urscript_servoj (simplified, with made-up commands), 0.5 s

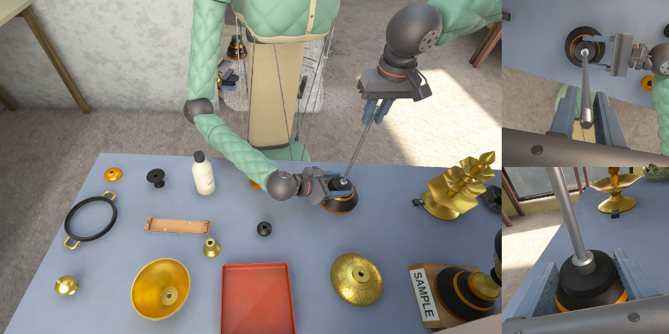R joints 17 17 -31 94 93 -68 107, 674 68 77, -10 96 -25, 100 10 0, 63. L joints 102 37 -106 116 -85 78 72, 673 74 349, 0 -1 -100, -8 -100 1, 20. Torso joints 797. Base. Camera 1137 -276 792, -62 7 -78, 12 99 0
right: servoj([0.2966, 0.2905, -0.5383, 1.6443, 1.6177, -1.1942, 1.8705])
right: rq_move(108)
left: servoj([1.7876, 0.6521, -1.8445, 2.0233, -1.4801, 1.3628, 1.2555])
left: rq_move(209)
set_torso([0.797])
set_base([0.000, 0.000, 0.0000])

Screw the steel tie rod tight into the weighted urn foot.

right: servoj([0.2974, 0.2914, -0.5401, 1.6447, 1.6131, -1.1934, 1.8754])
right: rq_move(131)
left: servoj([1.7973, 0.6498, -1.8531, 2.0240, -1.4737, 1.3564, 1.7613])
left: rq_move(248)
set_base([0.000, 0.000, -0.0002])
